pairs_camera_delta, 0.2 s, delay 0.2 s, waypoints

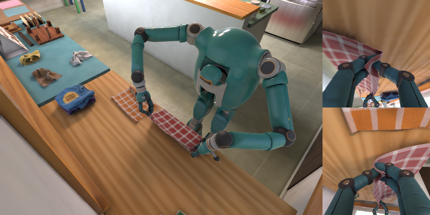R -81 37 1173, 22 90 38, 73 -41 54, 0, tips 0 -2 142, 12 6 145, -12 6 145. L 169 232 996, -40 42 82, -69 45 -57, 0, tips 0 2 141, 12 -5 144, -12 -6 145. Base. Camera 1761, 0 -67 -74

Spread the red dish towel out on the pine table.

R: position x=+3 y=-4 z=+0 rotation rx=-0.2 ry=-0.6 rz=-0.1 thumb thumb_x=+0 thumb_y=+21 thumb_z=-13 index index_x=+0 index_y=-18 index_z=-10 middle middle_x=+0 middle_y=-18 middle_z=-10 | L: position x=+3 y=-3 z=+0 rotation rx=-0.4 ry=-0.1 rz=+0.2 grip=+1 thumb thumb_x=+0 thumb_y=-19 thumb_z=-13 index index_x=+0 index_y=+17 index_z=-9 middle middle_x=+0 middle_y=+18 middle_z=-10 | base forward=-1 left=+0 turn_left=+0.0
